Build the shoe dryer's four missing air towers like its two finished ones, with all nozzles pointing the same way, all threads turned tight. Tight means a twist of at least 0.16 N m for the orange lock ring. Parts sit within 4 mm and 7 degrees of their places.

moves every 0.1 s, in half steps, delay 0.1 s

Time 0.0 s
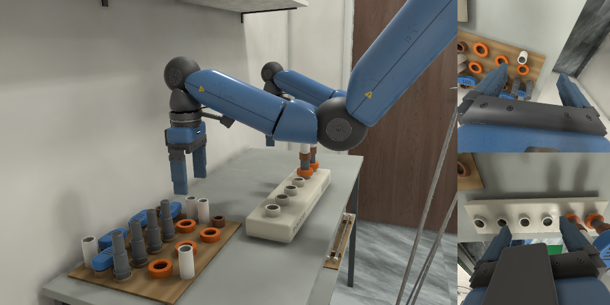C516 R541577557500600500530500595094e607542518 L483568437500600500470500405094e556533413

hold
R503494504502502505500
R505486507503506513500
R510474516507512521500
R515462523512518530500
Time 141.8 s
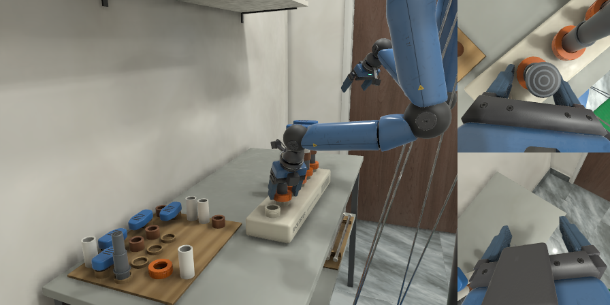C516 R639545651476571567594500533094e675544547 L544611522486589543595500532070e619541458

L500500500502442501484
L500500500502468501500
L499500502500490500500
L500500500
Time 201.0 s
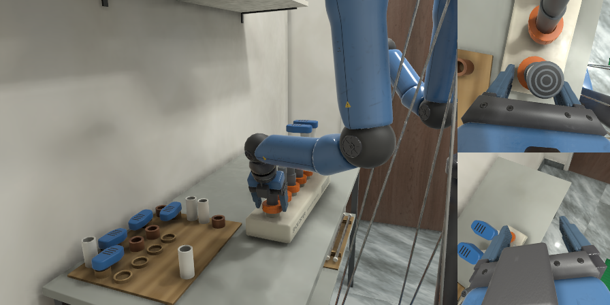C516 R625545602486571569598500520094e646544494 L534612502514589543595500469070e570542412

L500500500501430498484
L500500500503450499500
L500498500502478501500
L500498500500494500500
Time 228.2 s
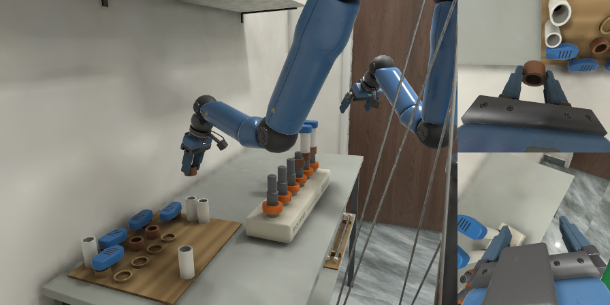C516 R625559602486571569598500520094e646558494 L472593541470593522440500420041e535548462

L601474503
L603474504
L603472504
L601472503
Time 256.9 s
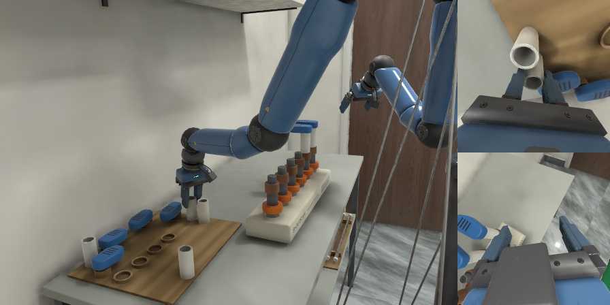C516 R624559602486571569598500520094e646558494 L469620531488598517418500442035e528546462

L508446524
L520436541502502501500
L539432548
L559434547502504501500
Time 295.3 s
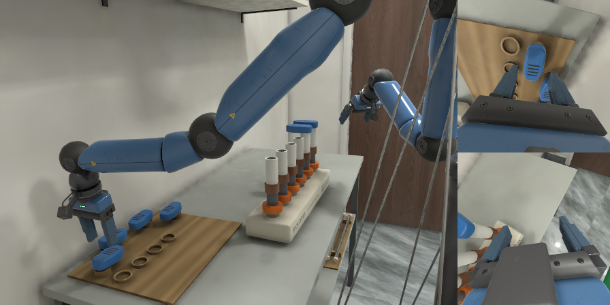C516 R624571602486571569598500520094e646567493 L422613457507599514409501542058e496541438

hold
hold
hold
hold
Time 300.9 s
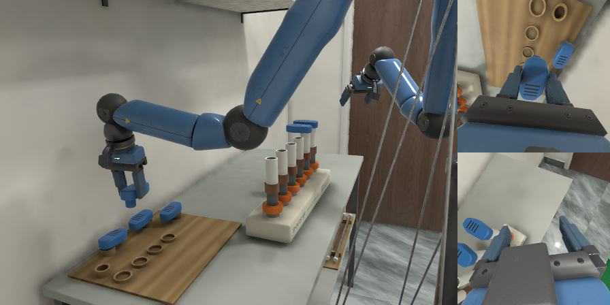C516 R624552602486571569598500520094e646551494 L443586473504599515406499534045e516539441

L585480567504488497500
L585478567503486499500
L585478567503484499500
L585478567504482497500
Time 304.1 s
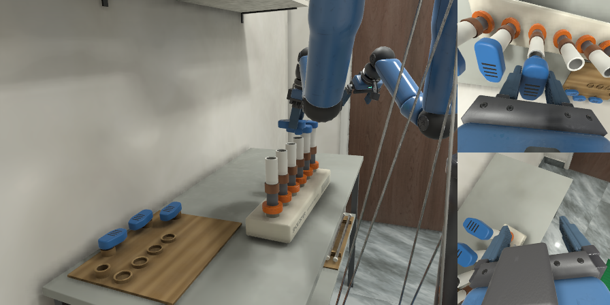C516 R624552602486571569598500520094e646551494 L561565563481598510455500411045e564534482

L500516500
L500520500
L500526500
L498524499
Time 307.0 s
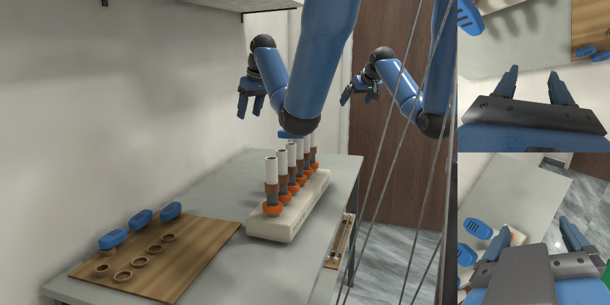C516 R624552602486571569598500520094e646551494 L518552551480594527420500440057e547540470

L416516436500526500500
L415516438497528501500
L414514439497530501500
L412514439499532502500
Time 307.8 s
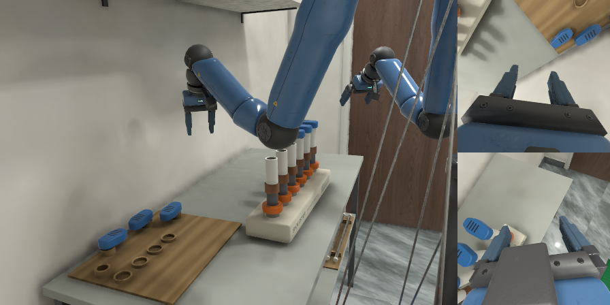C516 R624552602486571569598500520094e646551494 L482558525493594532403500477057e532543455

L410500442500528500500
L410498442500528500500
L409496441499526502500
L409498441499524502500
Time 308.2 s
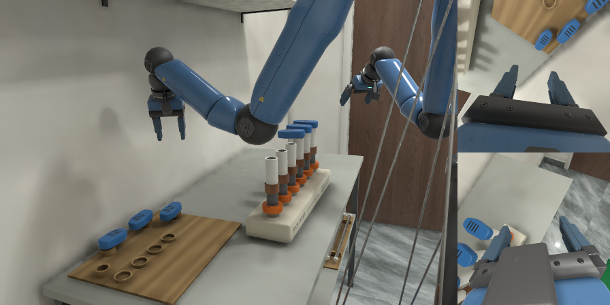C516 R624552602486571569598500520094e646551494 L459559511501594533400500503057e519538453

L410500439499524502500
L411502440499524502500
L411508440500524500500
L414514439500524500500
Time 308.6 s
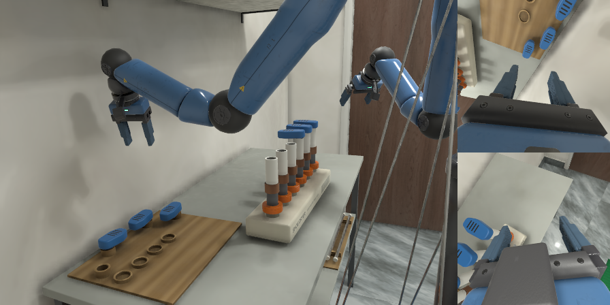C516 R624552602486571569598500520094e646551494 L439559498507594532402500521057e504530450

L421518443499522502500
L431520450498518504500
L451518464499514502500
L469512478499510502500
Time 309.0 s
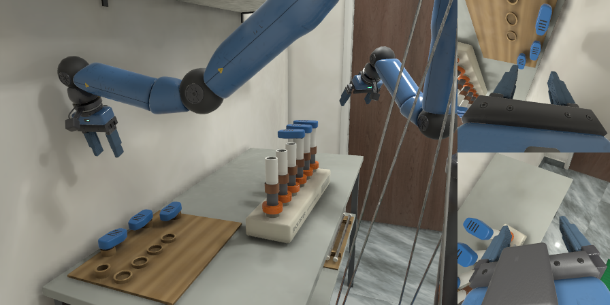C516 R624552602486571569598500520094e646551494 L421563486513594531407500538057e490517447

L485506490
hold
hold
L502500501
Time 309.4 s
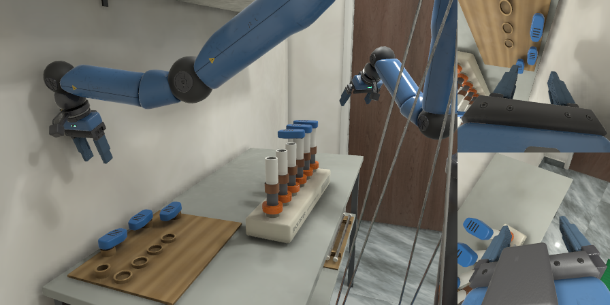C516 R624552602486571569598500520094e646551494 L417565483513595530409500542057e486513446

hold
hold
R500502500 L500502500
R500510500e500510500 L500510500e500508500
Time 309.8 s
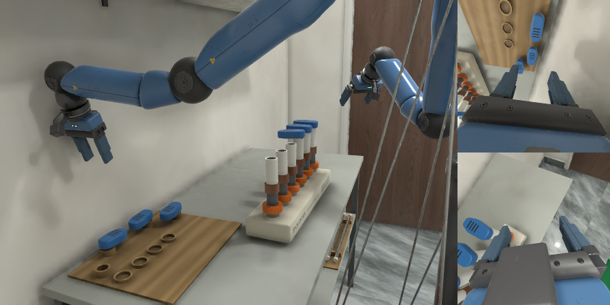C516 R624552602486571569598500520094e646551494 L417565483513595530409500542057e487513446

R500522500e500522500 L500520500e500522500
R500532500e500534500 L500532500e500534500
R500540500e501540498 L500540500e500540500
R500548500e500542496 L500550500e500542500
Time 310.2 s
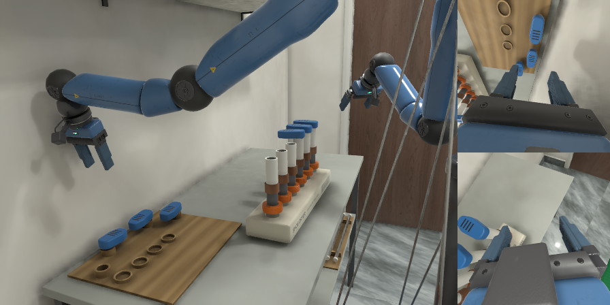C516 R624558602486571569598500520094e646555494 L417571483513595530409500542057e487517446

R500550500e501542494 L500552500e500542500
R501544498e502540496 L500544500e500540500
R501540498e501540498 L500538500e500540500
R500536500e499540502 L501534498e500540500
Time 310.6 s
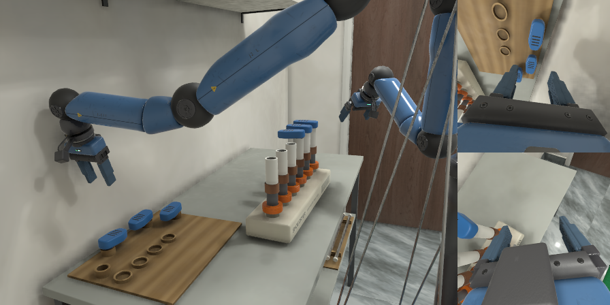C516 R624568602486571569598500520094e646565493 L417581483513595530409500542057e487526446

R500538500e499540502 L501536498e500540500
R500540500e500540500 L500540500e500540500
R500538500e500540500 L500540500e500540500
R500538500e500540500 L500540500e500540500
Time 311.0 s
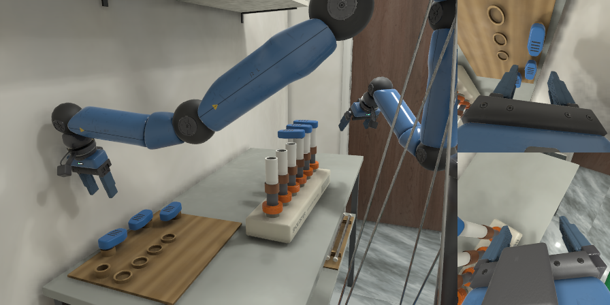C516 R624577602486571569598500520094e646573493 L417590483513595530409500542057e487535446

R500536500e499540502 L500536500e500540500
R500538500e499540502 L502536501e500540500
R502538501e500540500 L500538500e500540500
R502540501e500540500 L500542500e500540500
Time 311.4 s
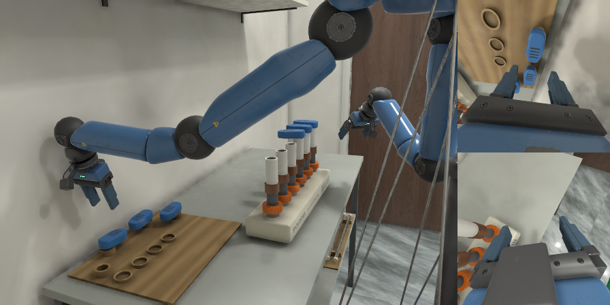C516 R624585602486571569598500520094e646582493 L417597483513595530409500542057e487544446

R500540500e500540500 L500540500e500540500
R501538498e500540500 L500538500e500540500
R501538498e500540500 L500538500e500540500
R500536500e499540502 L500536500e500540500
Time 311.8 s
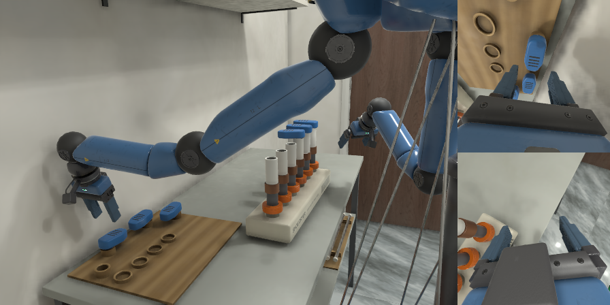C516 R624594602486571569598500520094e646591493 L417608483513595530409500542057e487553446

R500532500e499540506 L501530498e500540500
R500520500e499532506 L500520500e500532500
R500508500e498516504 Le500516500
hold
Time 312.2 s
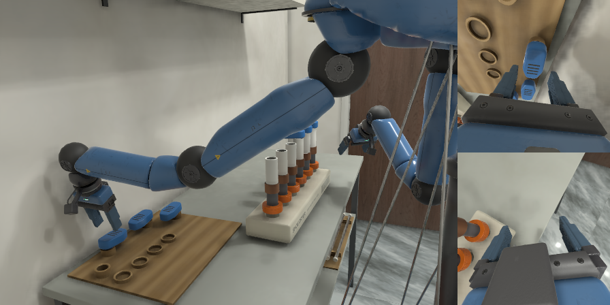C516 R624600602486571569598500520094e646599494 L417613483513595530409500541057e487561446

L501500498
hold
hold
R500502500 L502514501
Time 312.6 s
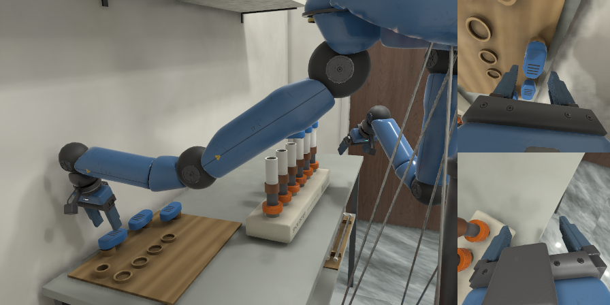C516 R624600602486571569598500520094e646600494 L417613483513595530409499542057e487561446

L503528499501498498500
L501540498501496498500
L499546497500496500500
L500542500
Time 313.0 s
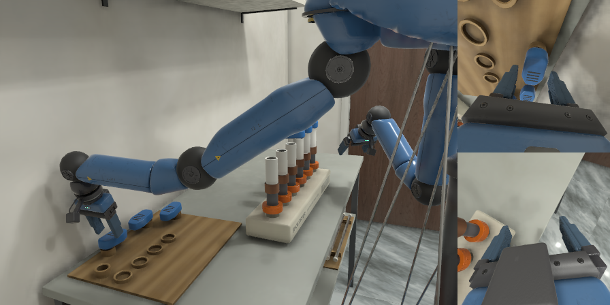C516 R624600602486571569598500520094e646600494 L417620483513594530408500540057e487562446

L500534500
L500518500
L500508500
hold
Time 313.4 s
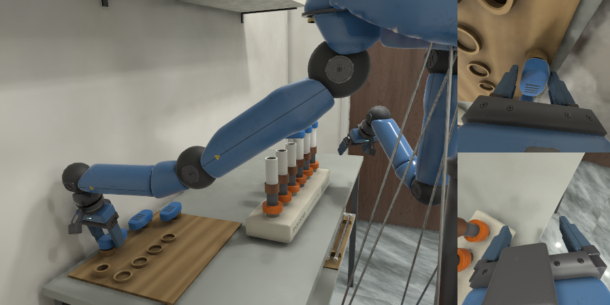C516 R624600602486571569598500520094e646600494 L417626483513594530408500540057e486561446

hold
L500498500500500500480
hold
hold
hold
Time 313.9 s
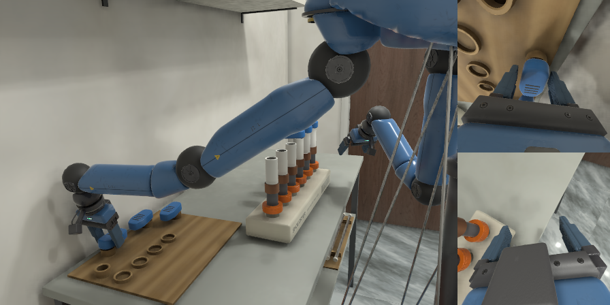C516 R624600602486571569598500520094e646600494 L417626483513594530408500540052e486561446

hold
hold
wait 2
L500484500
L500470500
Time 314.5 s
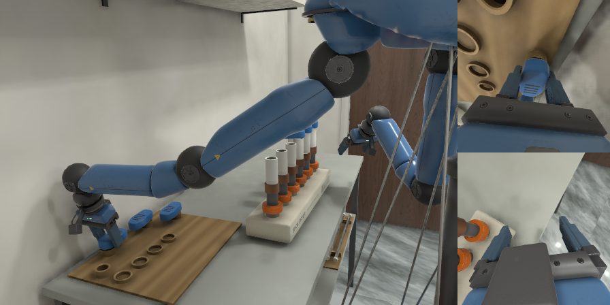C516 R624600602486571569598500520094e646600494 L417626483513594530408500540046e486561446

L501468498
L501472498
L500484500
L500494500
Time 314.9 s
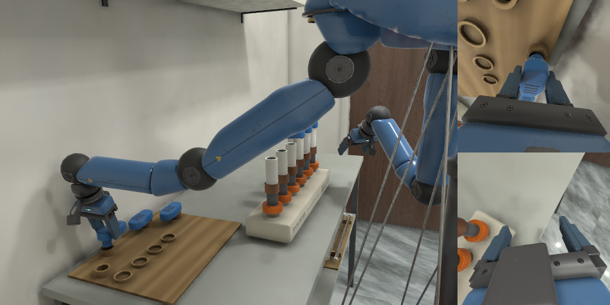C516 R624600602486571569598500520094e646600494 L417620483513594530408500540046e487562446

hold
hold
L500498500
R501494498 L500494500
R500484500e500486500 L500484500e500484500
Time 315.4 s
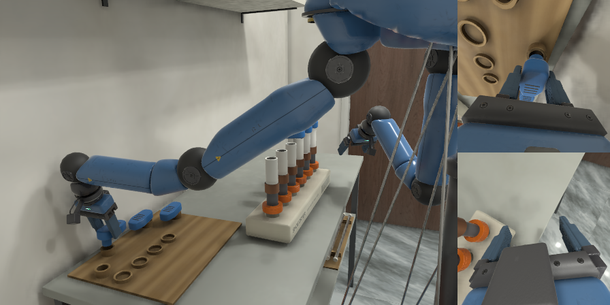C516 R624600602486571569598500520094e646600494 L417619483513594530408500540046e487562446

R500474500e501472498 L500474500e500470500
R500466500e501462498 L500466500e500462500
R501460498e500460500 L503458499e500460500
R500450500e500458504 L501448498e500458500
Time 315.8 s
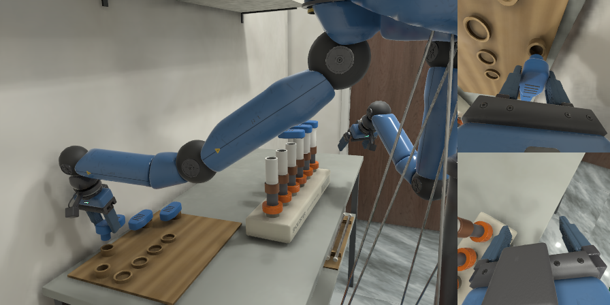C516 R624595602486571569598500520094e646595494 L417614483513594530408500540046e487557446

R502448501e499458506 L500448500e500458500
R502454501e499458502 L500454500e500458500
R500456500e499458502 L500456500e500458500
R500460500e500460500 L500460500e500458500
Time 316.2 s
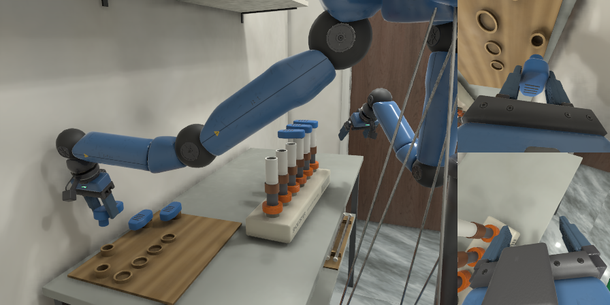C516 R624584602486571569598500520094e646585495 L417603483513594530408500540046e487547446

R500460500e500460500 L500460500e500460500
R501462498e501460498 L500462500e500460500
R501458498e500460500 L500460500e500460500
R500460500e500460500 L501460498e500460500
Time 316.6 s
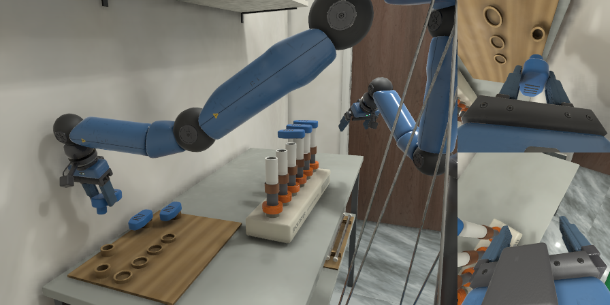C516 R624577602486571569598500520094e646576495 L417595483513594530408500540046e487538446

R500460500e500460500 L501458498e500460500
R500460500e501460498 L500460500e500460500
R500460500e500460500 L502460501e500460500
R500460500e500460500 L502458501e500460500
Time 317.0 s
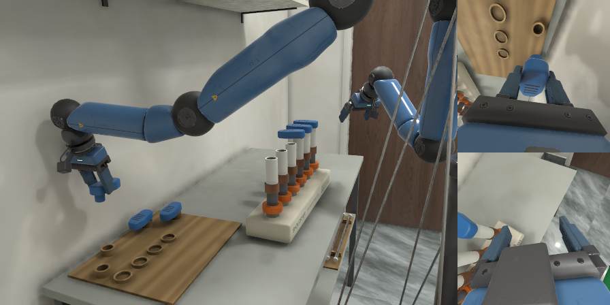C516 R624566602486571569598500520094e646567495 L417585483513594530408500539046e487530446

R500460500e500460500 L500460500e500460500
R500460500e500460500 L500460500e500458500
R500460500e501460498 L500460500e500458500
R503458499e500460500 L500458500e500460500
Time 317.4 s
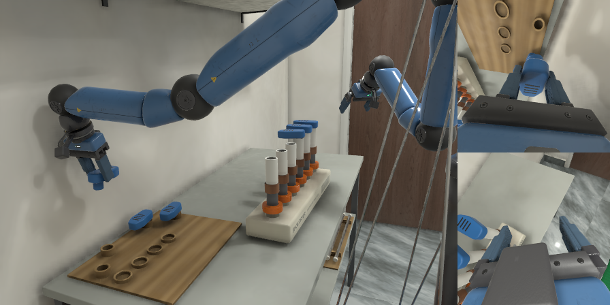C516 R624559602486571569598500520094e646558495 L417578483513594530408500540046e487521446

R503458499e500460500 L501458498e500460500
R500460500e500460500 L501458498e500460500
R500464500e501460498 L500464500e500460500
R500472500e502460492 L500472500e500460500
